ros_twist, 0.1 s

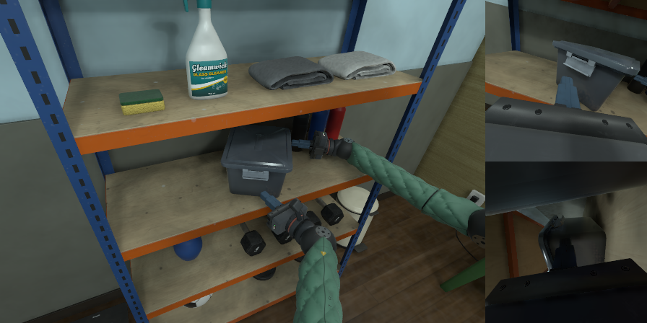R 667 -717 92, 97 26 4, 5 -5 -100, 0. L 686 -354 101, 84 -55 0, -55 -84 0, 0. Camera 561 212 638, 27 -77 -58, -93 -35 3

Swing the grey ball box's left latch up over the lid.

right_twist: {linear: {x: 0.074, y: -0.083, z: -0.017}, angular: {x: 0.22, y: 0.05, z: -0.13}}
right_gripper: {position: 0.000}
left_twist: {linear: {x: 0.046, y: -0.072, z: -0.019}, angular: {x: -0.02, y: -0.05, z: 0.12}}
left_gripper: {position: 0.001}
